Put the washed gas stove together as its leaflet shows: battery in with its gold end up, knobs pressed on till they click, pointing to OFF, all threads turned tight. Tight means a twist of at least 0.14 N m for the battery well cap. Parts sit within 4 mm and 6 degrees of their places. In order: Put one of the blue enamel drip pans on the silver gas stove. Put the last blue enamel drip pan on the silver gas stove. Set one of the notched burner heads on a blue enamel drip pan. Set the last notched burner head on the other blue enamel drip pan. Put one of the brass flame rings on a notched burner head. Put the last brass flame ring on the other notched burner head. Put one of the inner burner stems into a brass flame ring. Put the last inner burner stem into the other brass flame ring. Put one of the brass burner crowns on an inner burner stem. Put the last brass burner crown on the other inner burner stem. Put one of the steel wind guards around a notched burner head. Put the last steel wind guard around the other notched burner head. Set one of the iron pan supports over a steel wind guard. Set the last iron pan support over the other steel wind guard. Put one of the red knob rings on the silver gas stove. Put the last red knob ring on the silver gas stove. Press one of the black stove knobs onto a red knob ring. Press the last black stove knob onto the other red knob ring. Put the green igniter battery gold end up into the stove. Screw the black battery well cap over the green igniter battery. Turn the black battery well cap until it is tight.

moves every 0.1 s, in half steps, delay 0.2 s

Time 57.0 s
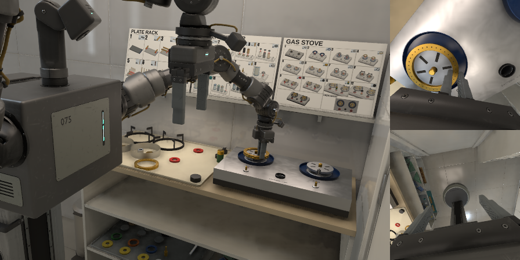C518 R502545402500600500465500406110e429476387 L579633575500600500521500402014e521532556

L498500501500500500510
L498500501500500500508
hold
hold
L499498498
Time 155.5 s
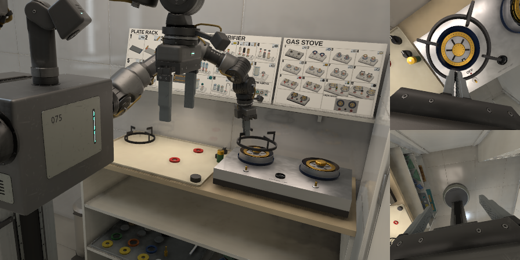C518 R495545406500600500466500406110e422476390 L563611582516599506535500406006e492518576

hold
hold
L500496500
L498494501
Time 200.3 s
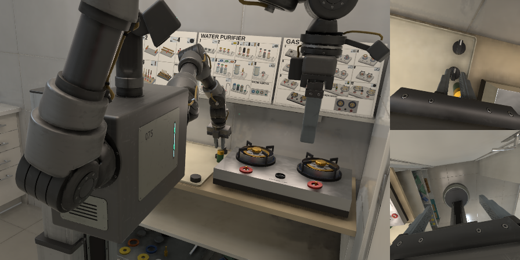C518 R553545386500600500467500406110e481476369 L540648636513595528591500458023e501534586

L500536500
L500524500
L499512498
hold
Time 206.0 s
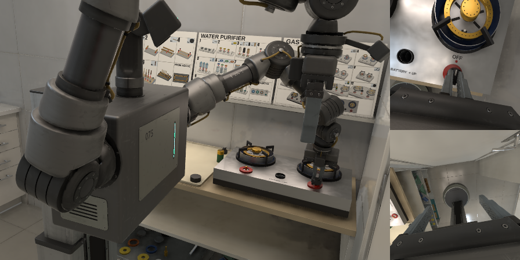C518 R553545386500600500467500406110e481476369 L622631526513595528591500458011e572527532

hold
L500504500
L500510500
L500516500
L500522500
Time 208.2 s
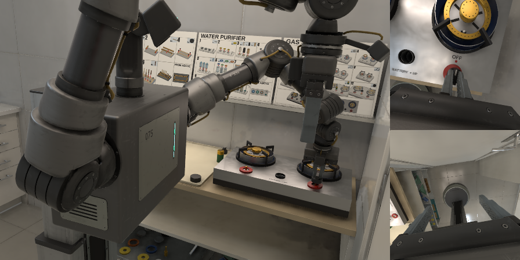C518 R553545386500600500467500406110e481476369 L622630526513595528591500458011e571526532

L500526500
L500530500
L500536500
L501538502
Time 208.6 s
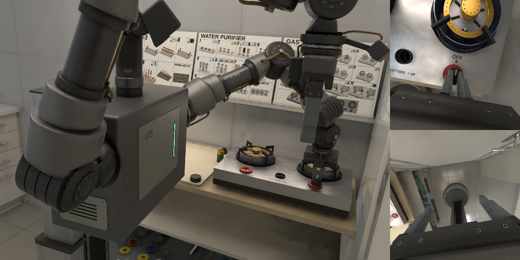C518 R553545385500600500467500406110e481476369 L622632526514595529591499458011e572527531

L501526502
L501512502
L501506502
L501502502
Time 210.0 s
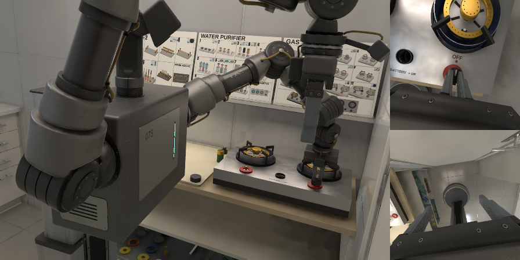C518 R553545386500600500467500406110e481476369 L622631526513595528591500458011e571526532

L500508500
L500518500
L500522500
L500528500
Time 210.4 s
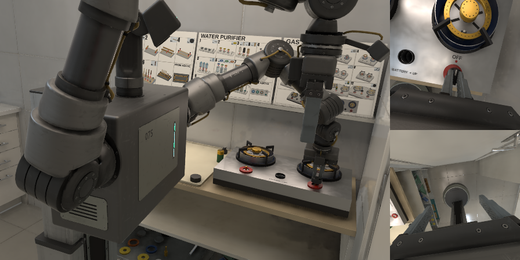C518 R553545386500600500467500406110e481476369 L622630526513595528591500458011e571526532

L500534500
L500542500
L501544502
L501530502
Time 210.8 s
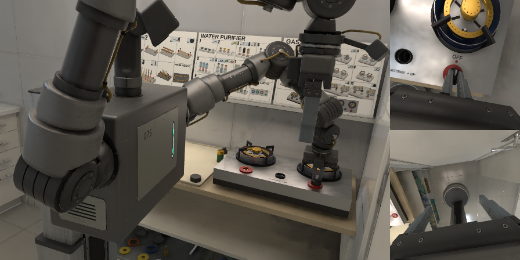C518 R552545385500600500467500406110e481476369 L622632526515594529591499458011e572528531

L501512502
L501506502
L501500502
hold
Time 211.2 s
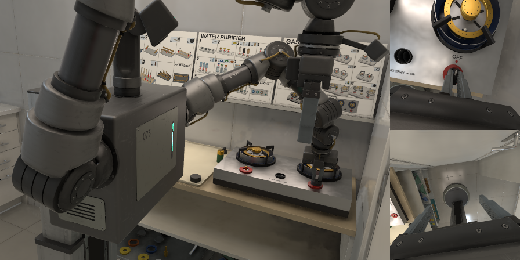C518 R552545385500600500467500406110e481476369 L622632526515594529591499458011e572528531

hold
L500500500
hold
hold
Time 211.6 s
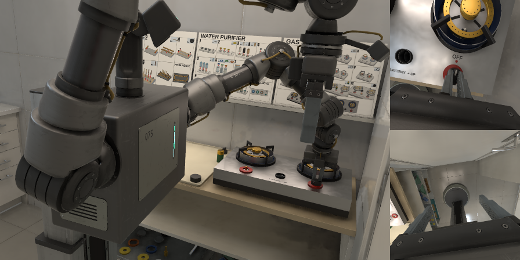C518 R553545386500600500467500406110e481476369 L622632526513595528591500458011e572527531

L500492500
L500482500
L500476500
L497478499
L485484498
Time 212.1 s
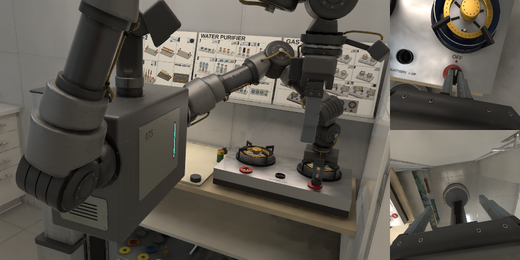C518 R553545386500600500467500406110e481476369 L622631526513595528591500458011e571526532

L469490495
L455498492
L447506489
L450516490
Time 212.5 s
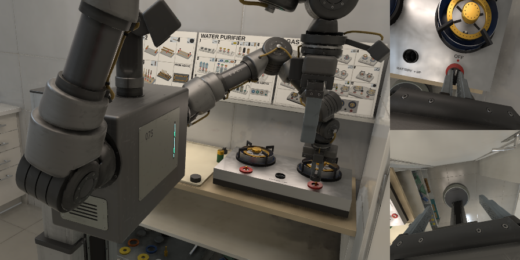C518 R553545386500600500467500406110e481476369 L620628526513595528591500458011e569524533

L460522491
L474526495
L485526498
L495520499
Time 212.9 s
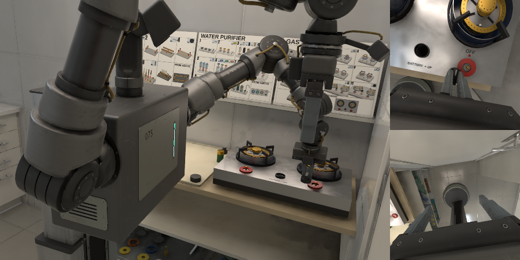C518 R553545386500600500467500406110e481476369 L611630524514595528591499458011e568523536

L497516499
hold
L500504500
hold
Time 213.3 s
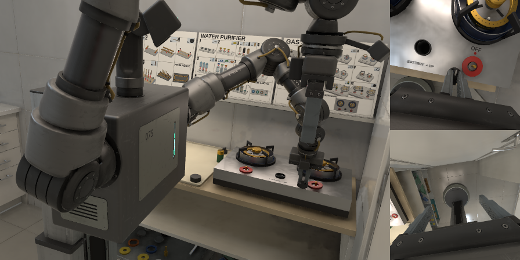C518 R553545386500600500467500406110e481476369 L609634523513595528591500458011e569525536

hold
hold
L505498504
L509498507
L509498507
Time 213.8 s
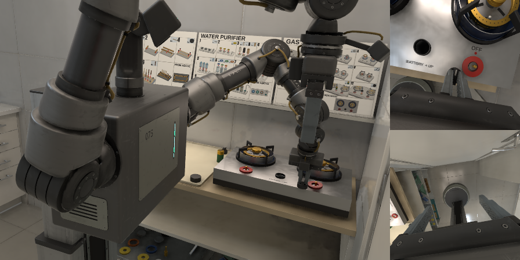C518 R553545386500600500467500406110e481476369 L609635524513595528591500458011e569526535

L508500505
L505500501
L504500500
hold
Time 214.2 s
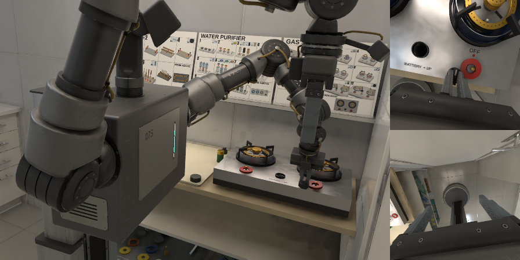C518 R553545386500600500467500406110e481476369 L610635525513595528591500458011e569526536

hold
L497498499
L495496499
hold
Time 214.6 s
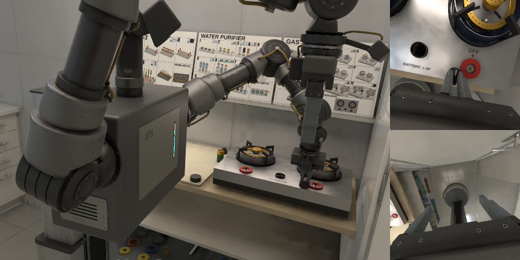C518 R553545386500600500467500406110e481476369 L611635525513595528591500458011e569526535

hold
L498500501
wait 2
L500486500
L503474501
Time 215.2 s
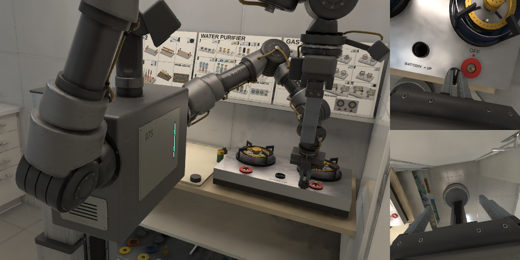C518 R553545386500600500467500406110e481476369 L610634525513595528591500458011e569526536

L513466502
L524466502
L541474503
L551484504
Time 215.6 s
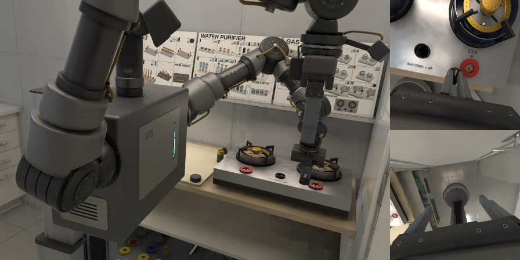C518 R553545386500600500467500406110e481476369 L611630525513595528591500458011e568523536

L550496505
L537500504
L520502502
hold
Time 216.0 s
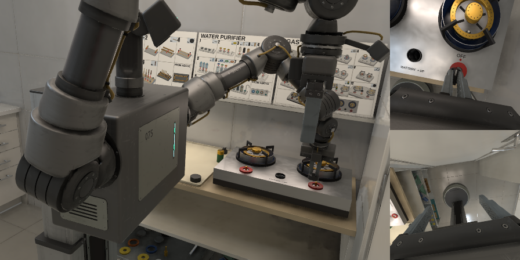C518 R553545386500600500467500406110e481476369 L619627526513595528591500458011e569523533

hold
hold
hold
L500508500
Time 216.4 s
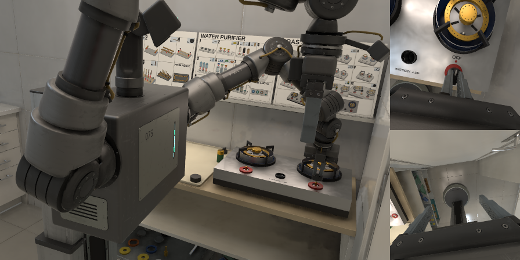C518 R553545386500600500467500406110e481476369 L622627526513595528591500458011e570524532

L500516500
L500520500
L500520500
hold
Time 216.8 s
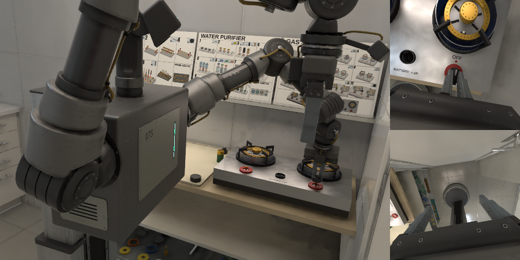C518 R553545386500600500467500406110e481476369 L622629526513595528591500458011e571525531

hold
hold
L500506500
L500514500
L500522500
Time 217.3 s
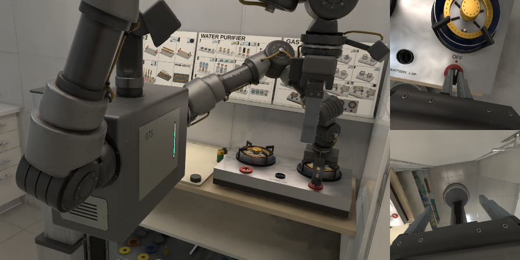C518 R553545386500600500467500406110e481476369 L622631526513595528591500458011e571526531

L500522500
L500526500
L500526500e508520505
L500516500
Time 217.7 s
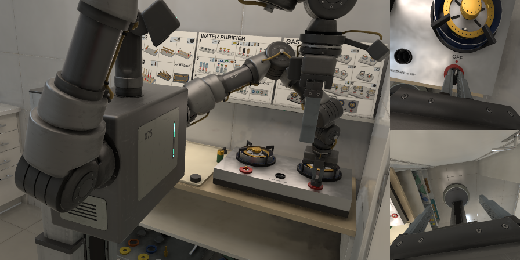C518 R553545385500600500467500406110e481476369 L622633526514595529591500458011e572528531

L500506500
L500500500
L500496500
L500494500
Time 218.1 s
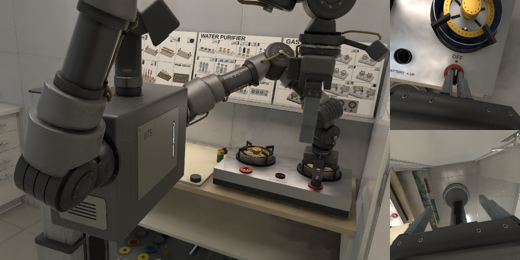C518 R553545386500600500467500406110e481475369 L622633526513595528591500458011e572528532

hold
L500494500
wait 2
L500494500500500500510
L500494500500500500509
hold
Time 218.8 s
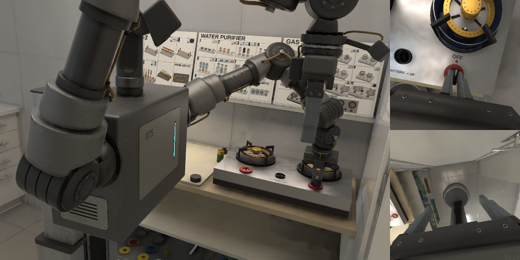C518 R553545386500600500467500406110e481476369 L622633526513595528591500458011e572528532

hold
L498492501
L498476501
L491458512
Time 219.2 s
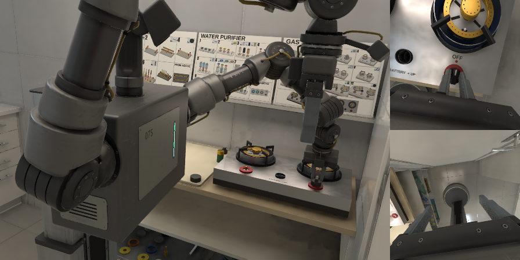C518 R553545386500600500467500406110e481475369 L622632526513595528591500458020e572527532

L477444532502500499500
L460444558503500498503
L441456581506500499500
L429476591506500499500
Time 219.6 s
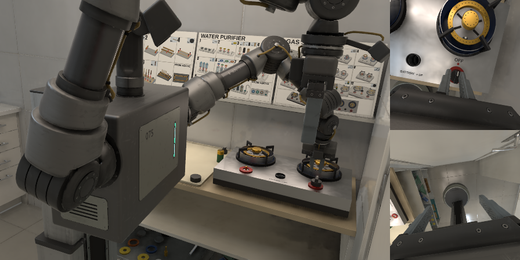C518 R553545385500600500467500406110e481475369 L620624530514595529591500458020e568523535

L419490595508500498500
L415498592507500496500
L411500590507500496500
L409500586508500498500
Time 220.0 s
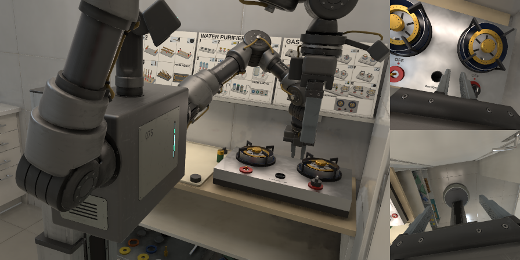C518 R553545386500600500467500406110e481476369 L606619547516593533591500458023e556519550

L410498584508500498500e411512574
L409498586508500498500e406496558
L410498588508500498500e401490549
L413498592508500498500
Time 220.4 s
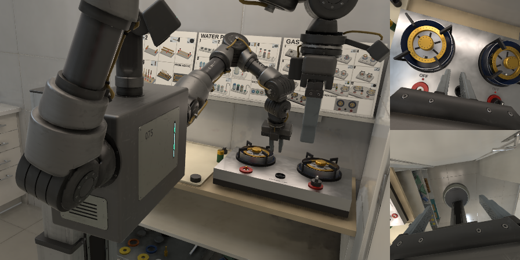C518 R553545386500600500467500406110e481476369 L588619564518591536590499457023e539522568

L416498594506500499500
L423498597506500499500
L429498603506500499500
L435500606508500498500
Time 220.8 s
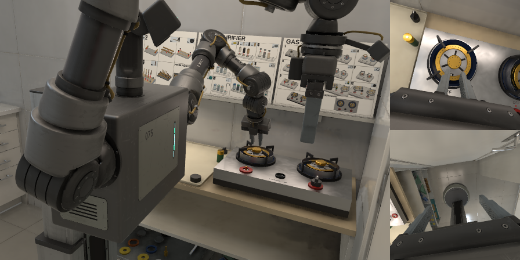C518 R553545386500600500467500406110e481476369 L572619581520589540590499457023e518521577

L441502612
L451516606506500499500
L461538595
L470560583503500498500
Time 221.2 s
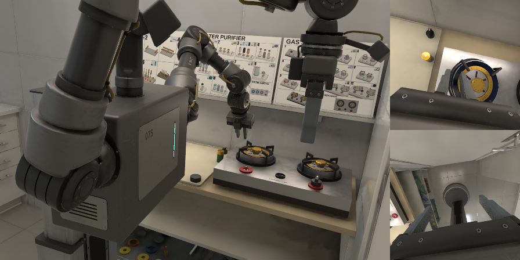C518 R553545386500600500467500406110e481476369 L559619602521588543590500456023e500518579

L477572579503500498500
L479566582505500497500
L479550589
L481540590503500498500
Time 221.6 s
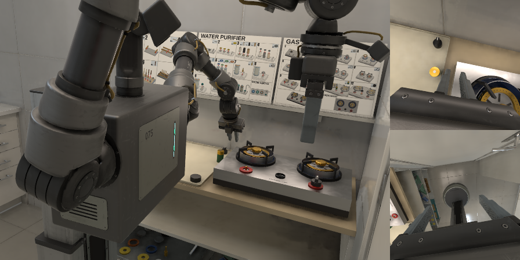C518 R553545386500600500467500406110e481476369 L553631619522586545590500456023e495524583

L485544588503500498500
L489546588503500498500
L491540598503500498500
L494530592503500498500
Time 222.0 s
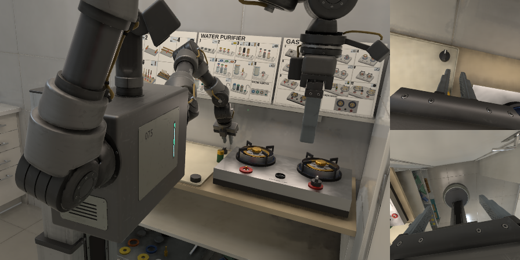C518 R553545386500600500467500406110e481476369 L549640636523585547590500456023e496532586

L495522570
L497514539
hold
hold
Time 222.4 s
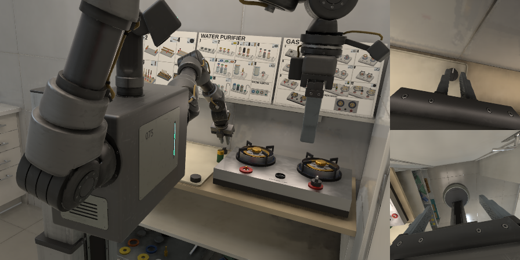C518 R553545386500600500467500406110e481476369 L548646652524584548590500456023e500541588

hold
hold
L500508500
L500518500
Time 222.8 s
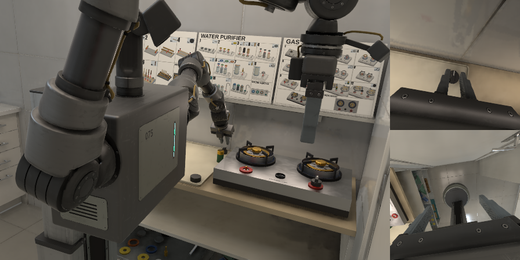C518 R553545386500600500467500406110e481476369 L548646653524584549590500456023e501542588

L500532500500502500500
L500538500
L500534500
L499524498
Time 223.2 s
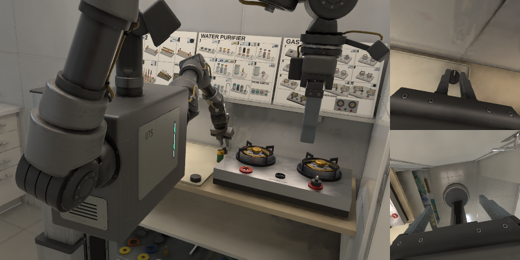C518 R553545386500600500467500406110e481476369 L548651653524584548590500456023e502544589

L500512500
hold
L499500498500500500477
hold
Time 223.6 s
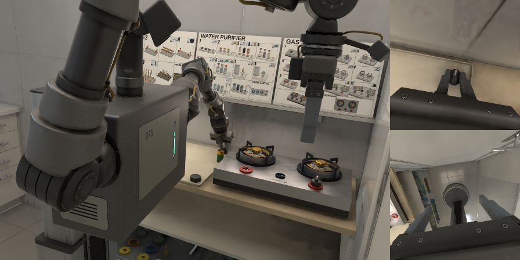C518 R553545386500600500467500406110e481476369 L548655653524584549590500455023e504548589

hold
hold
L500502500
hold
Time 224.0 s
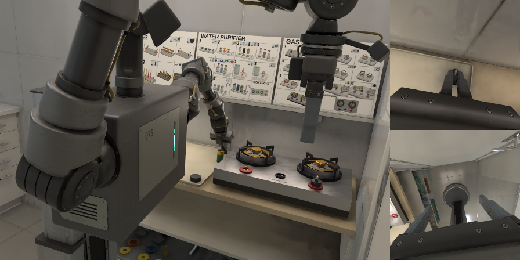C518 R553545386500600500467500406110e481476369 L548655653524584549590500455011e504547589

L500500500
L501486497
L499470491
L497448467
L494436439
L495436413
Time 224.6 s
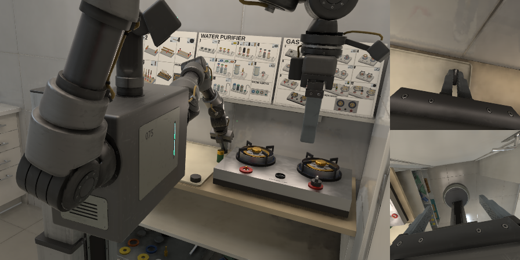C518 R553545386500600500467500406110e481476369 L548653653524584548589500455011e503546589

L494442399e458438483
L497444393500500500500e461442481
L500440395
L503432400
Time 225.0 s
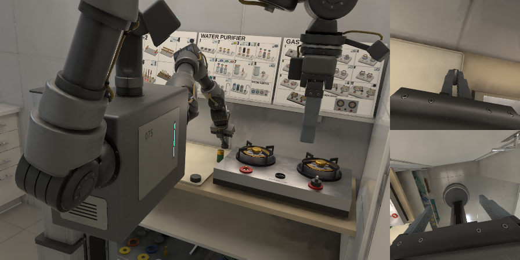C518 R553545385500600500467500406110e481476369 L547641638524584549590500455011e496533586

L506426404
L509422406
L514426406500498500500
L522438401
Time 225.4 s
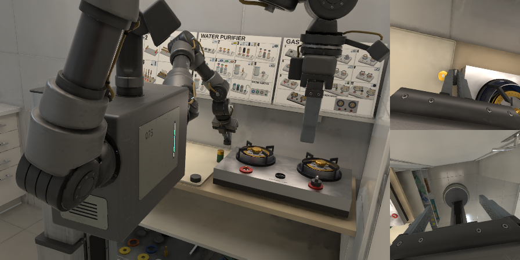C518 R553545386500600500467500406110e481475369 L548628618525584549590500455011e491521581

L529456397
L541476392
L552490392498498501500
L561500396
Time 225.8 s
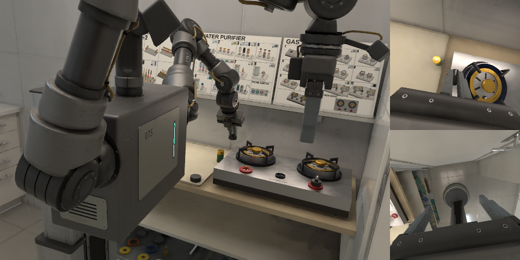C518 R553545386500600500467500406110e481475369 L552615597524583549590500456011e499510574

L568502399
L573502403e627496448
L577500406
L576504404500498500500
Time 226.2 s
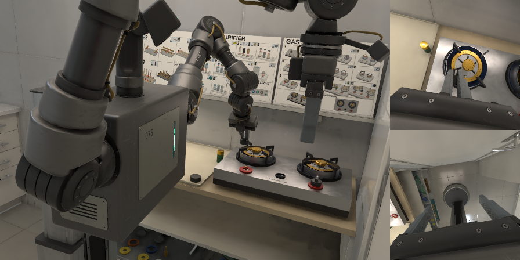C518 R553545386500600500467500406110e481475369 L563615580523584549590500457011e516509570

L570510403
L563526402e610514416
L553536408e597532428
L534536428e571538455
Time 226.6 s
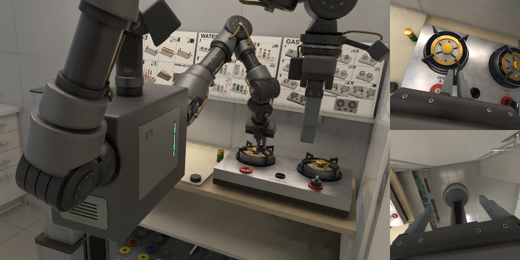C518 R553545386500600500467500406110e481475369 L577616562522584550591501458011e541508555

L520524451e545534478
L509512476
L502504492499500498500
hold
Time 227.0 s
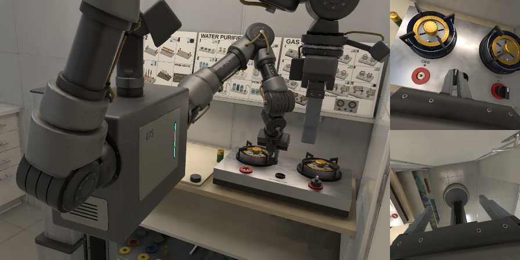C518 R554545385500600500467500406110e481476369 L585622547522584550591501458011e556514544

hold
hold
B496500500
B484500500
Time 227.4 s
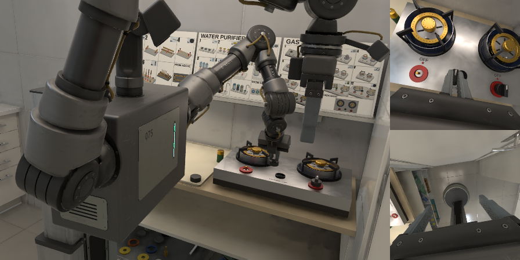C518 R553545386500600500467500406110e481476369 L586622546523584549591500458011e557515544

B468500500
B455500499
B451500499
B455500499
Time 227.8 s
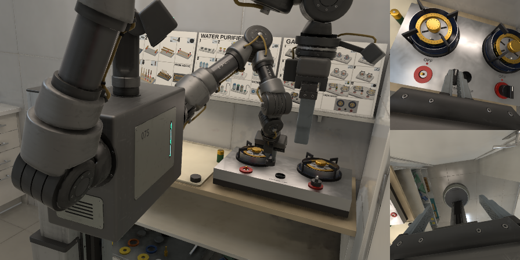C518 R549546388499600500467500406110e475476372 L581623548522584550591501459011e551515547

B466500499
B483500499
hold
hold
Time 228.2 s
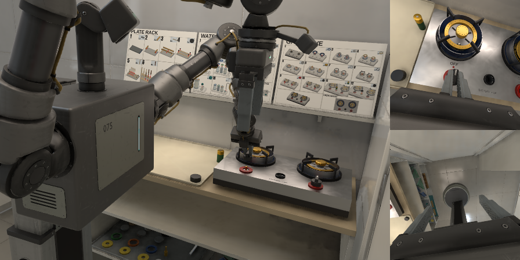C518 R528544395501600500467500406110e457476378 L560622555524584549591499458011e533515553

hold
hold
hold
hold
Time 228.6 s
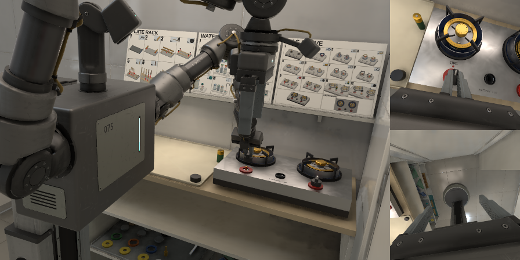C518 R530545394500600500467500406110e456476378 L562623554523584550591500458011e533515553

hold
hold
hold
hold
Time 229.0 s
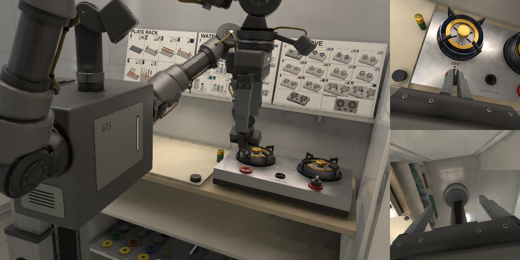C518 R529545395500600500467500406110e456476378 L561622555523584549591500458011e532515553

L500512500
L502524499
L503534498
L503534498
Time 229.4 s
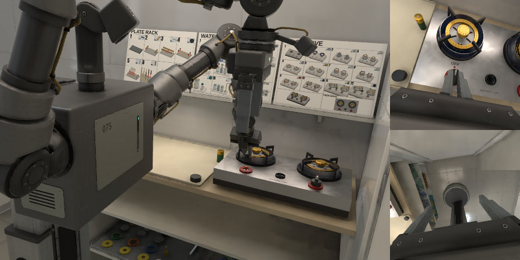C518 R528545395500600500467500406110e456476378 L561623555523584550591500458011e533515553

L500530500
L498520501
L497510499
hold
